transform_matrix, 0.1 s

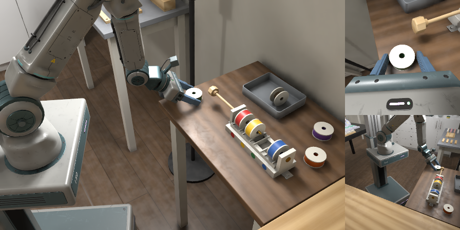R 518 256 798, 77 16 -62, 20 -98 0, 66. Camera 438 -685 1591, 0 73 -68, 100 -5 -4
matrix: 0.603 0.199 0.772 0.518 0.124 -0.980 0.156 0.256 0.788 0.001 -0.616 0.798; gripper: 0.066

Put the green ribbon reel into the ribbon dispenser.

gripper: 0.058
